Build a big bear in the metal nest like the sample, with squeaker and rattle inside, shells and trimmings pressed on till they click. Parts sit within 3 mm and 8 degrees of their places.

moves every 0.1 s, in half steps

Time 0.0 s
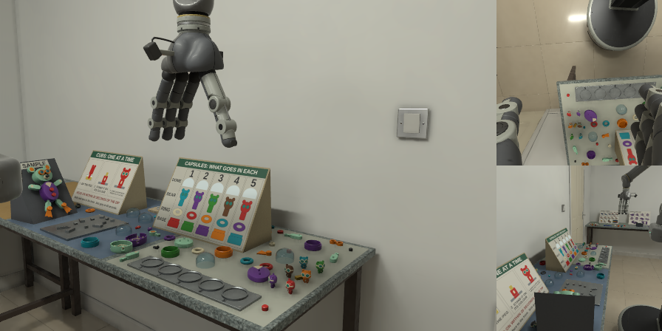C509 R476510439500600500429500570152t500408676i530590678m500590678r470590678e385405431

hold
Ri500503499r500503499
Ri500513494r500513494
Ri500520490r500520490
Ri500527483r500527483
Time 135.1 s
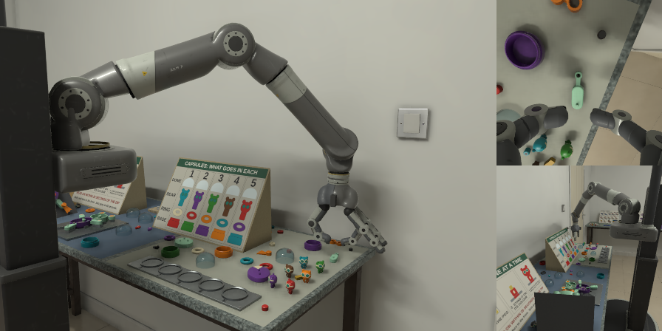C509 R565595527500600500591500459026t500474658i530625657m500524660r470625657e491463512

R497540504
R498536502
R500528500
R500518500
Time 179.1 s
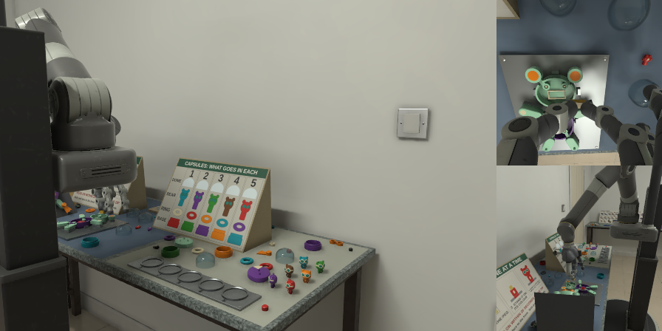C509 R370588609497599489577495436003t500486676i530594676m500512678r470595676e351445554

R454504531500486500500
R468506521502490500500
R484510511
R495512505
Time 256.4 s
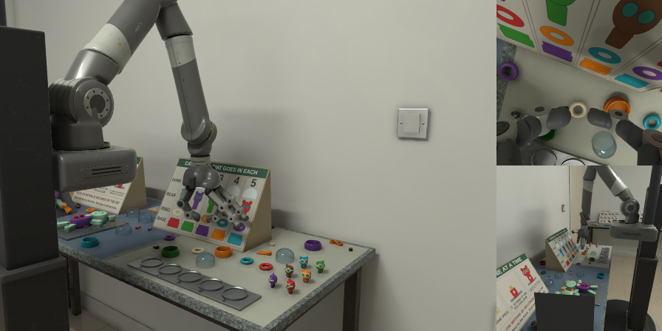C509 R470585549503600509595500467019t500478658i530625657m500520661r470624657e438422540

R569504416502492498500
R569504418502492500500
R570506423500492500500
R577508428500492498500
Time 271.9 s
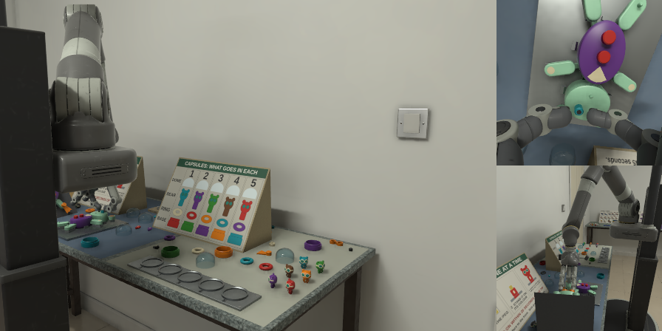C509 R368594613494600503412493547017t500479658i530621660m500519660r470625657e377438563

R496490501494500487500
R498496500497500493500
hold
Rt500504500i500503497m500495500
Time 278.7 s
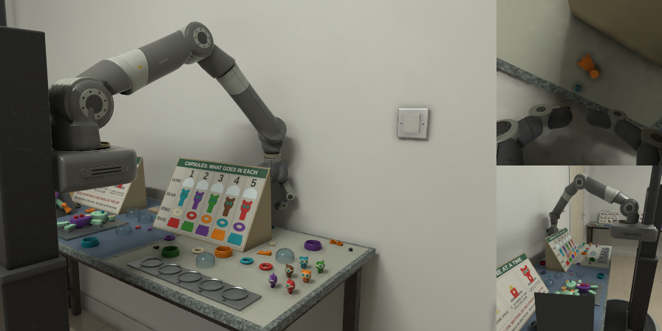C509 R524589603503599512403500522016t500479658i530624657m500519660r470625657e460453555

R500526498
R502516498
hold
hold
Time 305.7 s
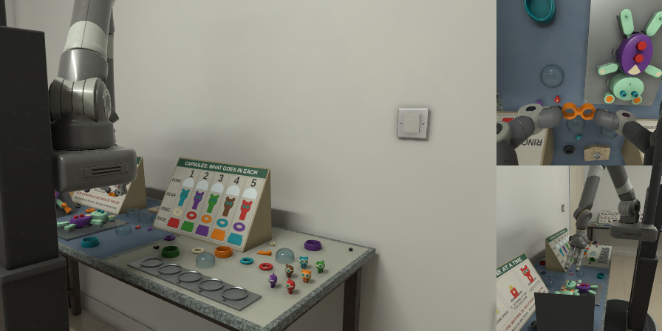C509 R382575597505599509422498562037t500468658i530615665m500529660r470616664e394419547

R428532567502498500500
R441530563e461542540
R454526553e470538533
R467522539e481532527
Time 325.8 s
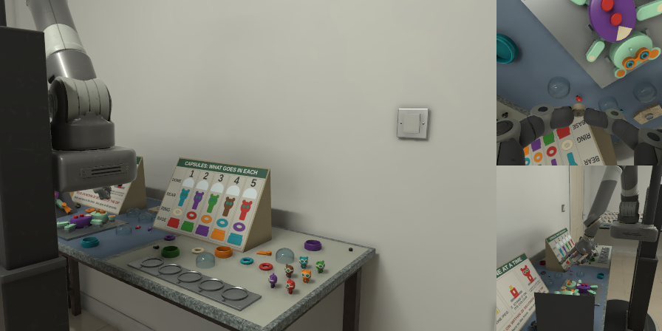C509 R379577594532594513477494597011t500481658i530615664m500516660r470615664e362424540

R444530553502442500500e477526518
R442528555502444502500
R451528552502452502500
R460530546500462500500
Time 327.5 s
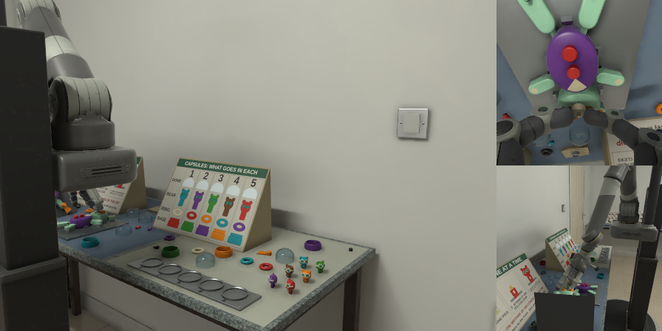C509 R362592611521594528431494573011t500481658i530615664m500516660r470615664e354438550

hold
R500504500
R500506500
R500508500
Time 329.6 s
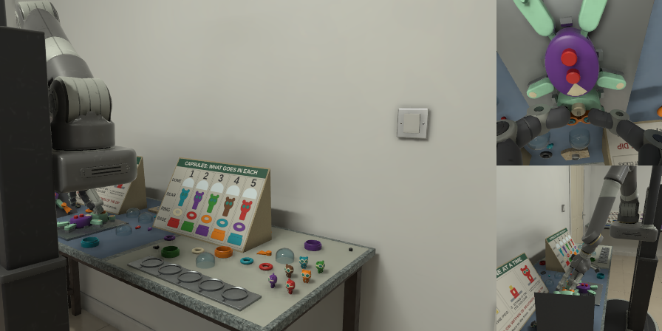C509 R362594611521594528431494572021t500477658i530625657m500521660r470624657e352440550

R502492500493500507500
R502498502484500511500e582486544
R503498505479502515500
R504498503477502516500e605496550
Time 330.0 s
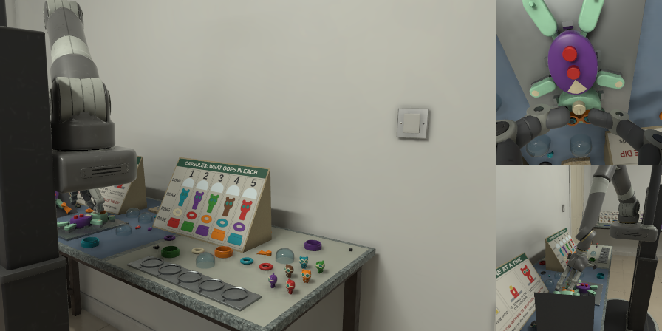C509 R362593611513598516432497574021t500477658i530625657m500521660r470624657e367437557

R501498504477500518500
R501500504476500520500
R503498505479500519500
R502498502
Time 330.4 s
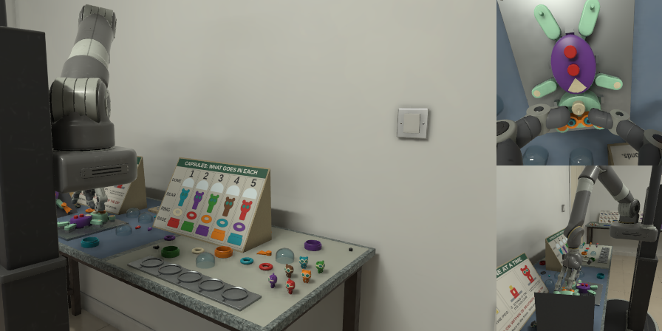C509 R363593612501600501433500574021t500477658i530625657m500521660r470624657e388439567

hold
hold
Rt500505500m500495500
hold
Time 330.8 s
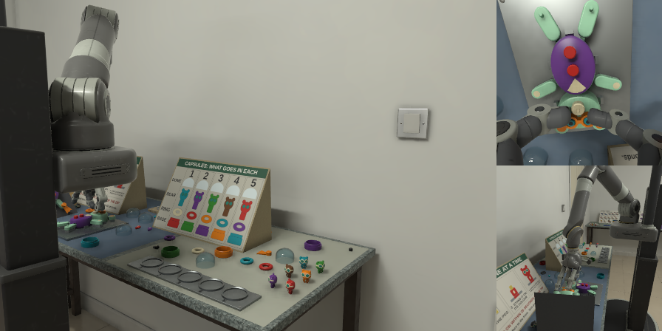C509 R362593611500600501432500574019t500478658i530625657m500520660r470624657e390439567

Rt500505500m500495500
Rt500504500m500495500
Rt500503500m500495500
Rt500503500m500495500
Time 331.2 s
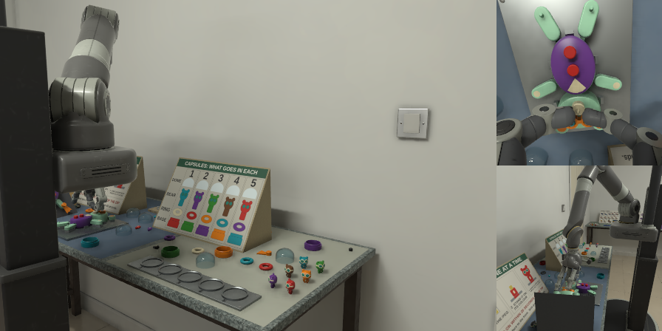C509 R362593611500600501433500574007t500483658i530625657m500513660r470624657e390439567

Rt500504500m500495500
Rt500504500m500495500
Rt500505500m500496500
Rt500505500
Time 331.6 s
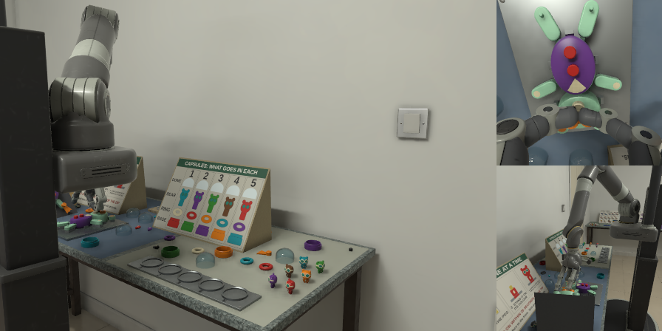C509 R362593611500600501433500574000t500487659i530625657m500508661r470624657e390439567

R500502500t500500499m500498499
R500508500t500501498i500497503m500497498r500497503
R500516500i500494505m500496498r500494505
R500520500i500494505
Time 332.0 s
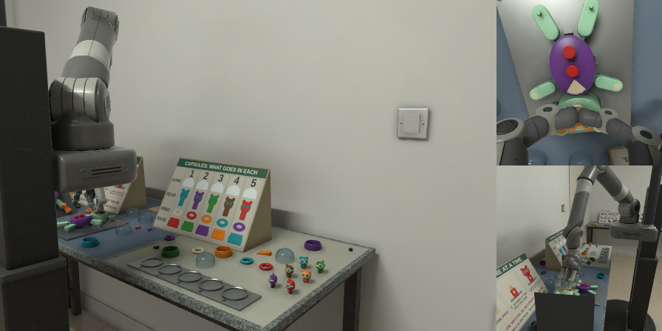C509 R362594612500600501433500574000t500487657i530621660m500508659r470620661e390440568

R500526498
R502536498i500496503r500497502
R502540498r500497502
R502540498
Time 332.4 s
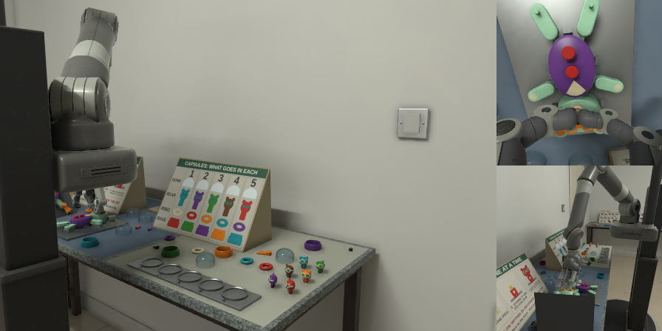C509 R362595612500600501433499574000t500486655i530616664m500508657r470616664e389441569

hold
hold
R502506498t500502502m500498502
R505476497t500501500m500499500
R518458487t500498499m500501499
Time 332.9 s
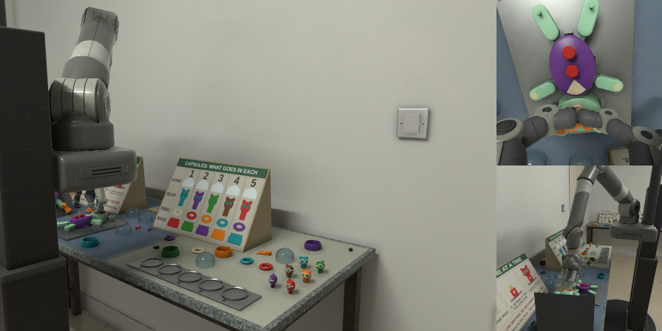C509 R362594611500600500433500574000t500486657i530616664m500508659r470616664e390440567

R537450474t500492499i500503498m500509499r500503498
R560462459t500493501i500506496m500510501r500506496
R579476451t500494502i500506495m500509502r500507495
R590482446i500504496m500505502r500504496
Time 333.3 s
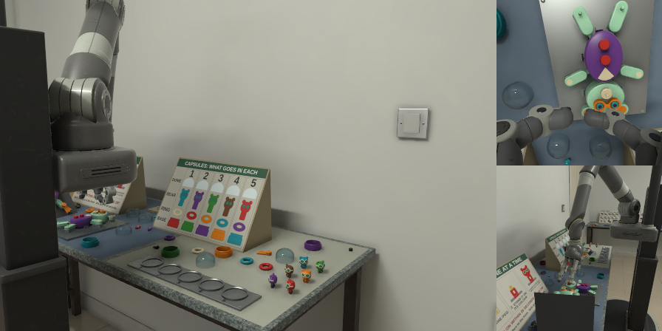C509 R375585603500600501432499574014t500480656i530621660m500517658r470622660e398430560

R593484445i500504496r500502498
R592486447t500499501i500503497r500503497
R594490449498502500500i500503497
R596492449i500503497
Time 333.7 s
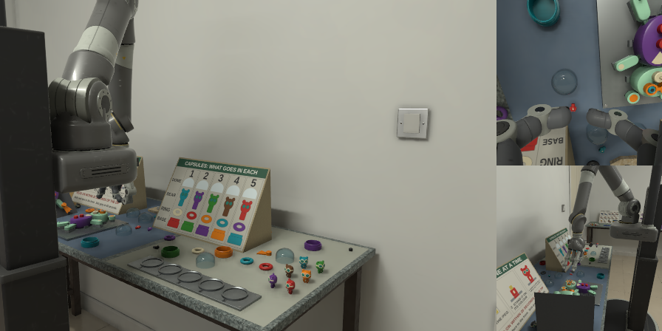C509 R396582591500600501433499574018t500478657i530619662m500519660r470622660e410423552

R596492449i500503497
R593494451i500503497m500501500
R595496451i500503497
R597498454
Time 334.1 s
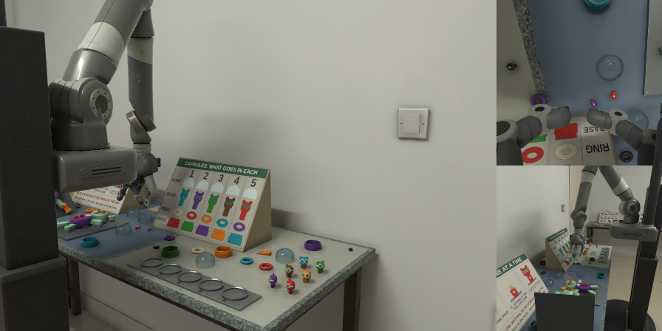C509 R417580580500600501433499574019t500478658i530616664m500520660r470622659e423419544

R597496456i500505496
R597496456
R597498456i500506495
R595500453i500505496
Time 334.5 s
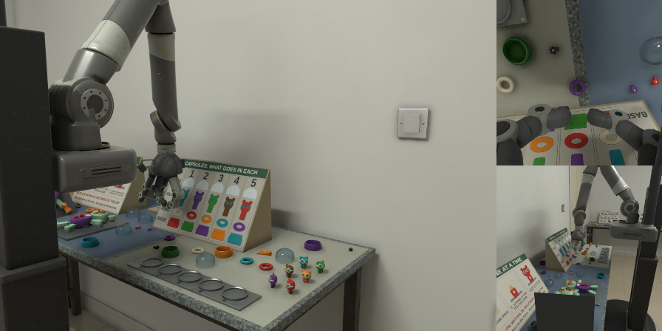C509 R439579570499600501433499574019t500478658i530620661m500520660r470622659e436418535

R594500449i500504496
R591498442i500503497
R588498438
R586500435
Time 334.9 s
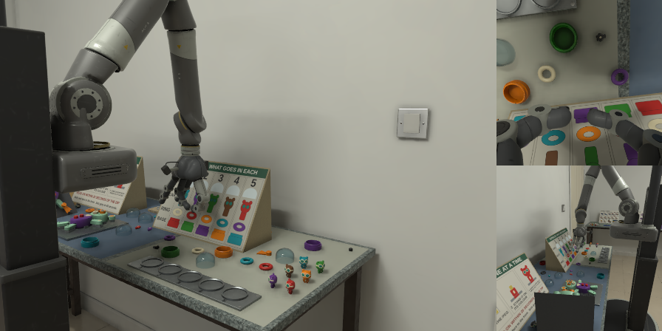C509 R460579558499600501433499574019t500478658i530624657m500520660r470622659e448418523

R582500433
R581500430
R581500430
R582500433
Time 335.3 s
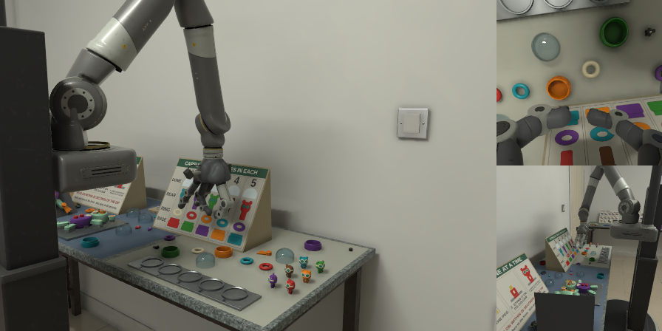C509 R478579542499600501433499574019t500478658i530624657m500520660r470622659e457419510

R584500433
R586500435
R587500440
R592500447
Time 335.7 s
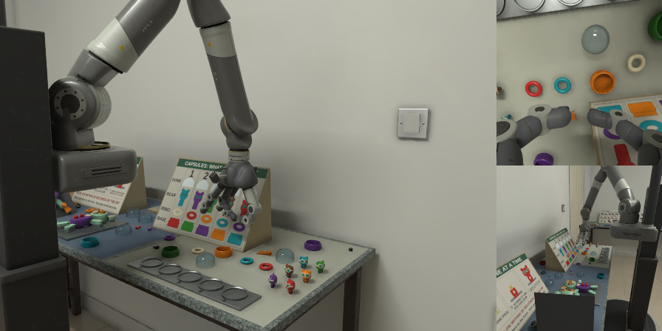C509 R497579528499600501433499574019t500478658i530624657m500520660r470622659e464423496

R595500451
R598500458
R601500466
R603502479
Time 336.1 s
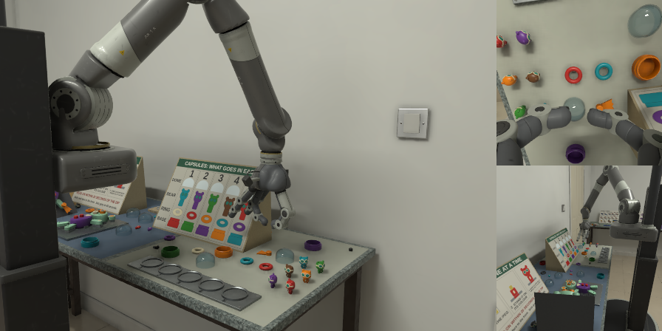C509 R520579519499600500433499574019t500478658i530624657m500520660r470622659e472430487

R605502493
R603502513
R603504528
R599506539
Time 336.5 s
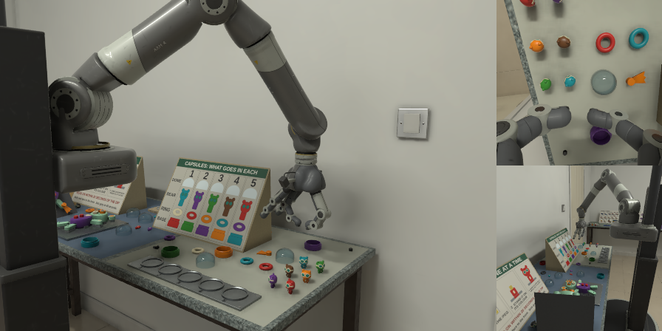C509 R543580521499600500433499574019t500478658i530624657m500520660r470622659e482441487

R596508545
R593510552
R587510559
R582516565
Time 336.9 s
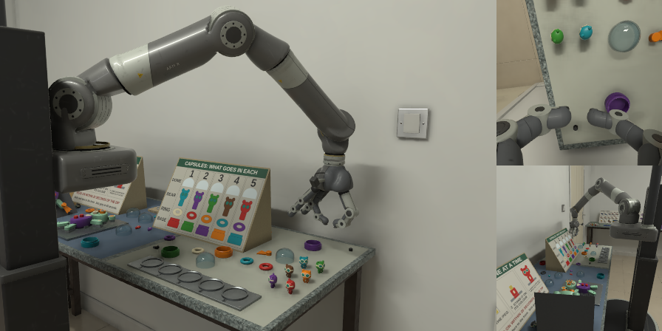C509 R564582532499600500433499574019t500478658i530624657m500520660r470622659e491457496

R576522566
R563526559
R552530549
R537532533
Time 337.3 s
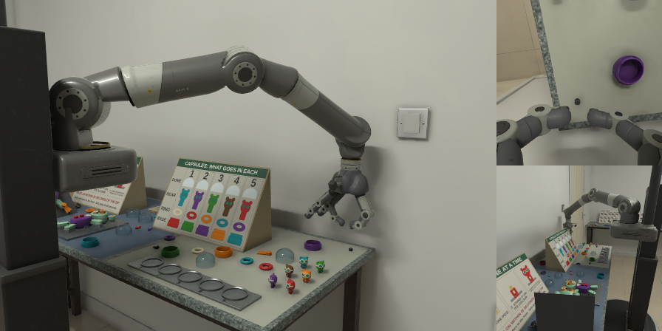C509 R578588545499600500433499574019t500478658i530624657m500520660r470622659e497478508

R521532520
R510522510
R505514505
R504506501
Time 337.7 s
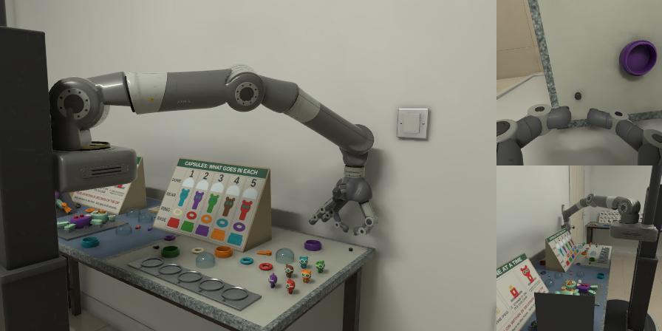C509 R581593548499600500433500574019t500478658i530624657m500520660r470622659e497487512

hold
hold
hold
R500514500
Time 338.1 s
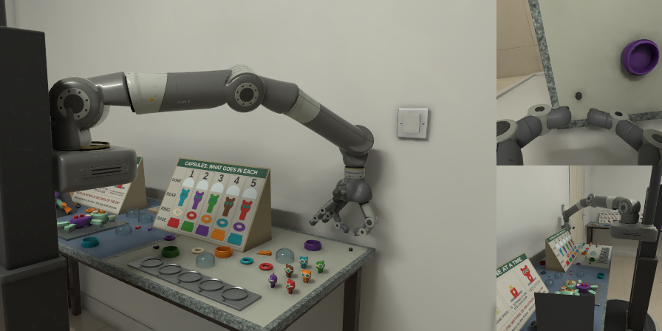C509 R581593548500600500433500574019t500478658i530624657m500520660r470622659e497487511

R500530500
R498540502
R500538502
R500534500
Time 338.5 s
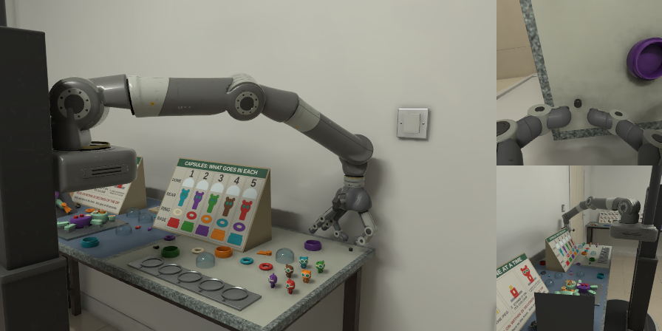C509 R581601548500600500433500574019t500478658i530624657m500520660r470622659e498493512

R500526500
R500518500
R500510500
hold
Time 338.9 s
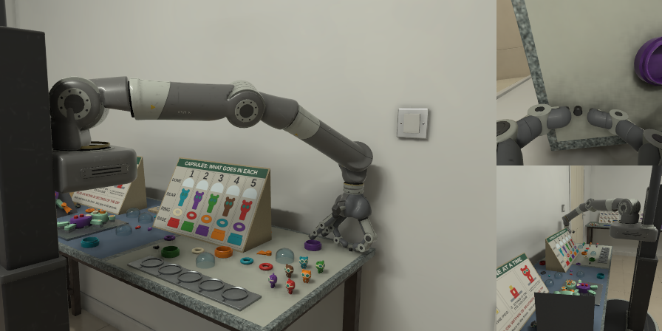C509 R581606548500600500433500574019t500478658i530624657m500520660r470622659e498497513

hold
Rt500504500m500496500r500502498
Rt500505500
Rm500496500
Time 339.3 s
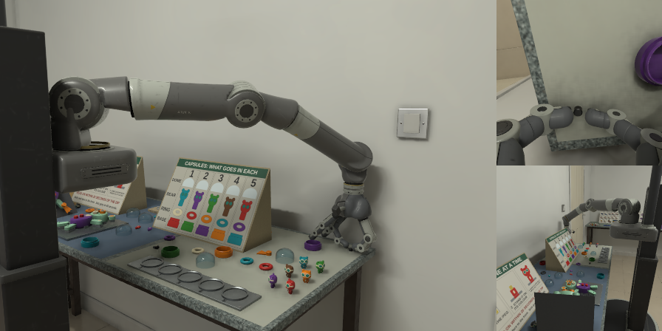C509 R581606548500600500433500574014t500480658i530624657m500517660r470622660e498497513

Rt500504500m500495500
Rt500503500
Rt500503500m500495500
Rt500504500m500495500
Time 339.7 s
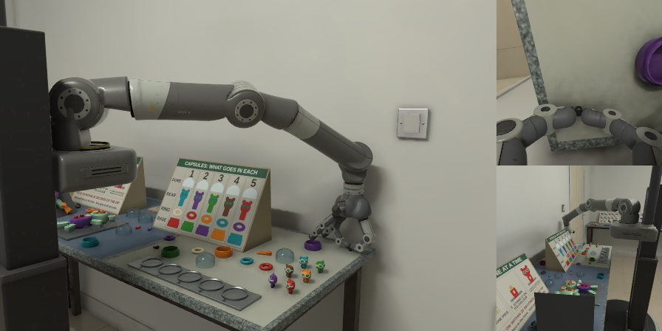C509 R581606548500600500433500574005t500484658i530624657m500512660r470621660e498497513

Rt500504500m500495500
Rt500500499i500498502m500498499r500502498
Ri500495504r500500499
Ri500494505r500499500
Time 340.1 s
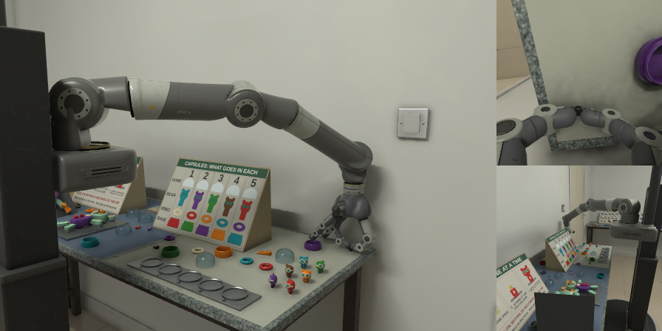C509 R581605548500600500433500574004t500484658i530621660m500512660r470619662e498497513

R500500500i500494504m500499499
R500496500
R500494500t500502499i500498502m500498499r500504497
R500490500i500499501
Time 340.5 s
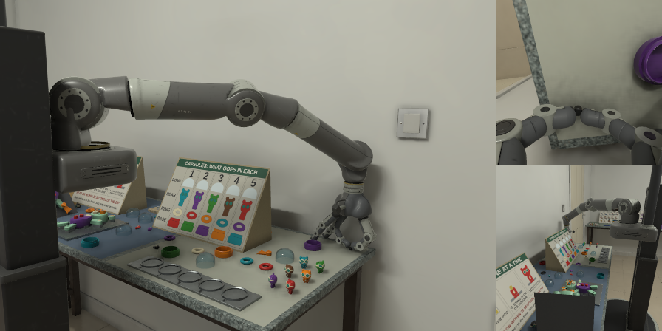C509 R581605548500600500433500574004t500484658i530617663m500512660r470616664e498496513

R500486500
R500480500
R498476500
R500474500
